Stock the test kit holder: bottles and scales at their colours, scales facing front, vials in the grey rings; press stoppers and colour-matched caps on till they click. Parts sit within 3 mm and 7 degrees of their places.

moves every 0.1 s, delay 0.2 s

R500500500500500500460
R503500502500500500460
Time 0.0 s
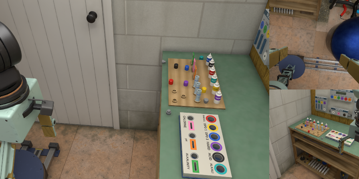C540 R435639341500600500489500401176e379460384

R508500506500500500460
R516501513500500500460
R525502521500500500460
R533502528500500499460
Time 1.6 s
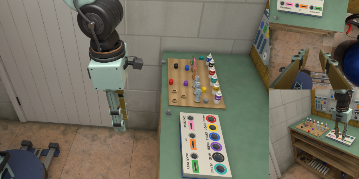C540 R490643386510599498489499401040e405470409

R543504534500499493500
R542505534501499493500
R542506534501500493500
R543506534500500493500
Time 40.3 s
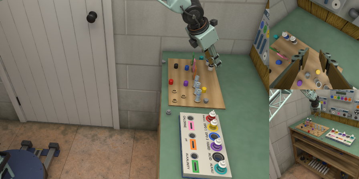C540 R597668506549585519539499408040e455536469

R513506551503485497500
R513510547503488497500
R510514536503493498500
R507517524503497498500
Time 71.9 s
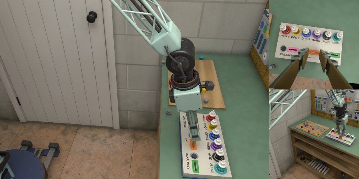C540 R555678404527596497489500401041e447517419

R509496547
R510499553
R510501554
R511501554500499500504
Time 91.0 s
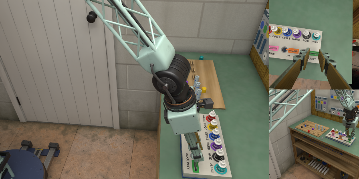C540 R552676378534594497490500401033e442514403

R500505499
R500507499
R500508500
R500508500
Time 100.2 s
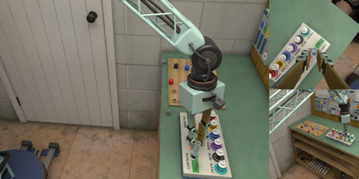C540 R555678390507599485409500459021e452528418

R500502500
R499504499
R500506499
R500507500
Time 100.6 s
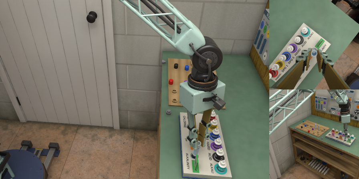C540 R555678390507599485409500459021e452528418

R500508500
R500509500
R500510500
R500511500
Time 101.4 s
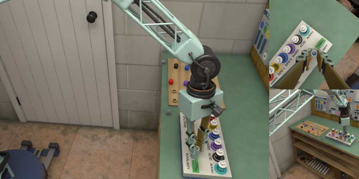C540 R555685389507599485409500459021e454533417

R500501500500500500510
R500501500500500500508
hold
R500500500
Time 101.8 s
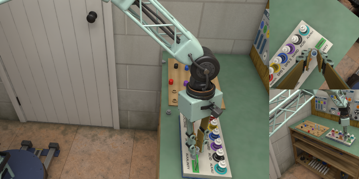C540 R555686389507599485409500459021e454533417

R500498500
R500494500
R500487501
R501477506
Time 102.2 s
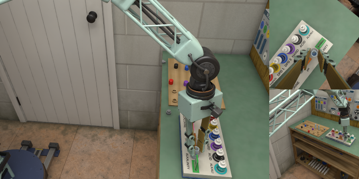C540 R555686389507599485409500459030e454533417

R503470514
R507470527
R509475539
R511484547
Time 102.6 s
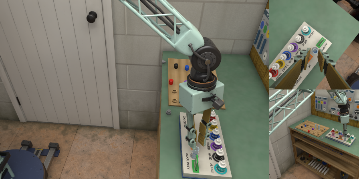C540 R555677392508599485409501459030e452527419

R511490551500500501504
R512496552
R512499552
R512500552
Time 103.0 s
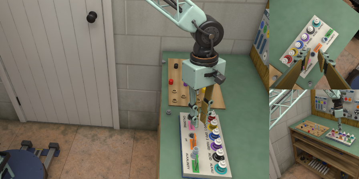C540 R560669412507599485409500459030e452525431

R511501552
R512501552
R512500551
R512501552
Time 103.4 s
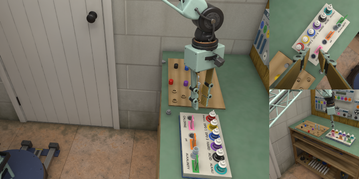C540 R565668435506599484409499459034e455530445

R512502552
R512501552
R512503552500500499500
R512507550
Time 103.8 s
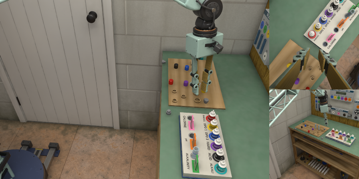C540 R570668458506599484409499459034e457538458

R510511546
R508514534501500499500
R506515523
R504513511
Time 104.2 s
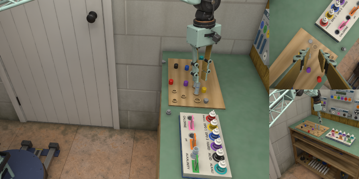C540 R575671480506598484409499459034e459551471

R501509504
R500504500
hold
hold
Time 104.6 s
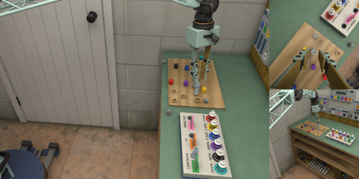C540 R576676486506598484409499459034e460559475

R500504500
R500510500
R501516500
R501517500
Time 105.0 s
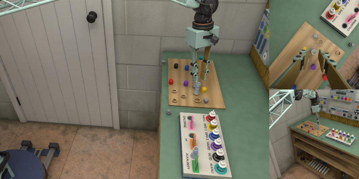C540 R576677486507599484409500459034e460558475

R500513500
R500509500
R500505500
R500503500
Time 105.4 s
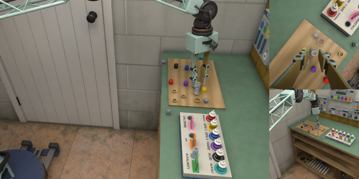C540 R576684486507599484409500459034e461563475

R500501500
R500500500500500500484
hold
hold
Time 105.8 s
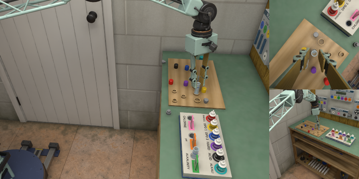C540 R576685486507599484409500459034e461563475

hold
hold
hold
R500499500
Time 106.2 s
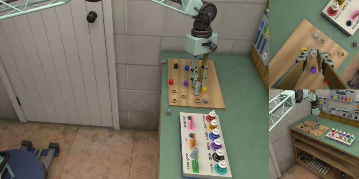C540 R576685486507599484409500459021e461563475

R500494500
R500486500
R499474497
R498464493
R496458485
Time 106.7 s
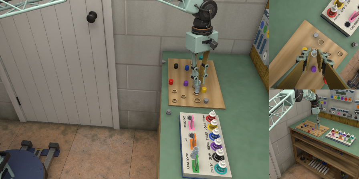C540 R576681486507599484409500459021e461561475

R493458475
R490466464
R488474456
R487485451
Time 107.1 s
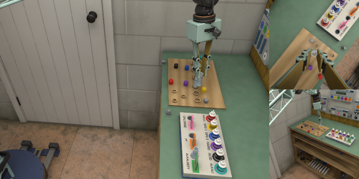C540 R574663478508598484409501459021e458546471

R486492448
R486496447
R486499447
R486501448
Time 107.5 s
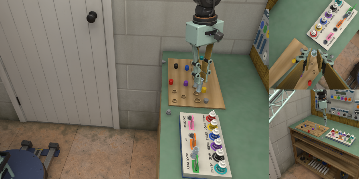C540 R568658456508599485409501459021e454530458

R486504448
R486509449
R487516451
R489525459
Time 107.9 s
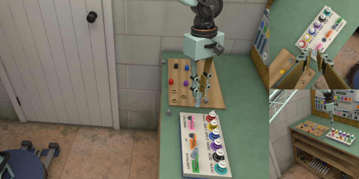C540 R562659433507599485409501459021e451522445

R492531468
R495532481
R498527490
R499518497
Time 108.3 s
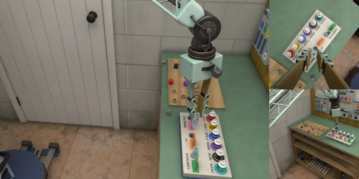C540 R558670416506599485409500459021e452524434

R499510500
R500504501
hold
hold
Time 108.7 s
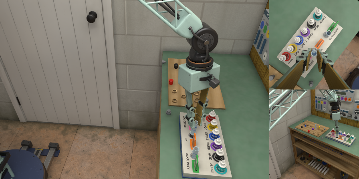C540 R558677414507599484409500459021e454528433

hold
R499502499
R499504499
R499506500
R500507500
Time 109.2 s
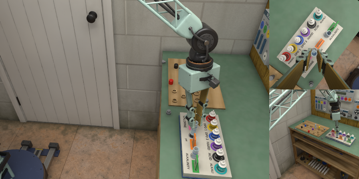C540 R558678414507599484409500459021e454528433

R500509500
R500510500
R500510500
R500510500500500499500
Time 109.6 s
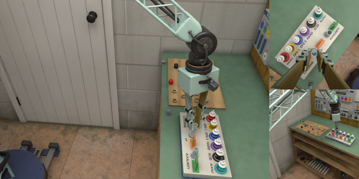C540 R557681414506599484409500459021e455530433

R500509500
R500506500
R500503500
hold
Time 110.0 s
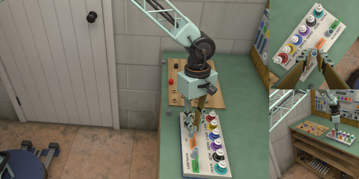C540 R557685414507599484409500459021e456533433

hold
R500501500500500500510
R500501500500500500508
hold
hold
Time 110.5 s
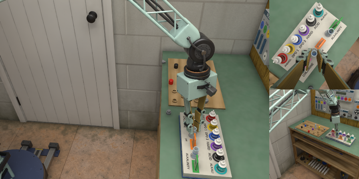C540 R557686414507598484409500459021e456533433

hold
hold
R500496500
R500491500
R501482504
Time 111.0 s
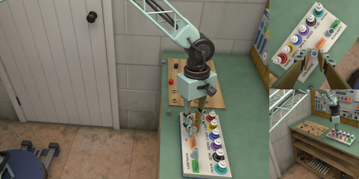C540 R557686414507598484409500459029e456533432

R502473509
R505469520
R508471533500498501500
R511481543500497501500
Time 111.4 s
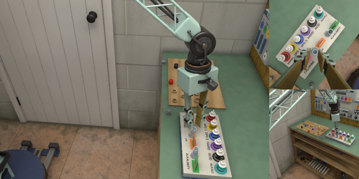C540 R558679416508598485409501459029e454528434

R512488550500496501500
R512493552500495500505
R513498552500494500500
R512500552500494500500
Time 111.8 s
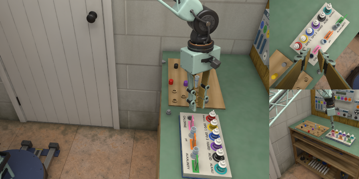C540 R562669434508599485410500456029e453527444

R513502552500494500500
R513500552501494499500
R513500553501494499500
R512501552501494500500
